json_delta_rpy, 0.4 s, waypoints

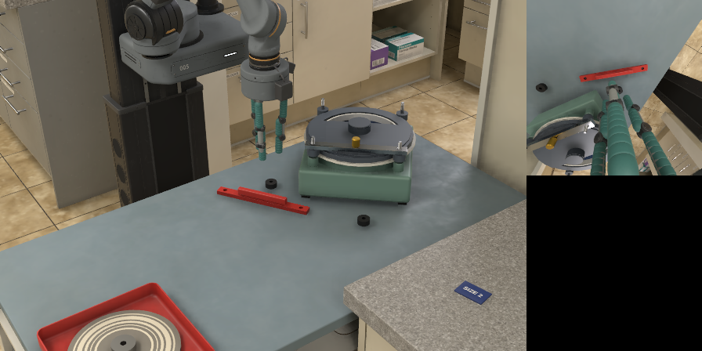R 489 -5 139, -1 0 -100, -41 -91 1, 37. Base. Camera 1741 -799 993, -72 45 -53, 55 84 -3

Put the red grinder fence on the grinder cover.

{"arm": {"position": {"x": -6.5, "y": -9.6, "z": -111.8}, "rotation": {"roll": 0.0, "pitch": -0.1, "yaw": -3.7}}}
